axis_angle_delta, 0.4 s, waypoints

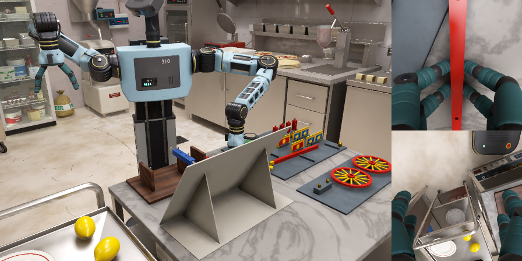R 263 -394 365, 0 0 -100, 0 100 0, 112, tips 19 -66 131, 19 66 131, -19 66 131, -19 -66 131. L 394 262 16, 3 3 -100, 77 -64 0, 11, tips 19 14 130, 19 -13 130, -19 -13 130, -19 14 130. Base. Camera 1523 -227 645, -90 25 -37, 28 96 -2

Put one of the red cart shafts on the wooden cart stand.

right position: 0.0 0.0 0.0
left position: 0.0 -0.1 2.1; rotation: 0.01 0.03 -1.00 1.8; gripper: 0.0; thumb: 0.0 -1.3 -0.6; index: 0.0 2.0 -1.0; middle: 0.0 2.0 -1.1; ring: 0.0 -2.1 -1.0
base: 0.0 0.0 0.0
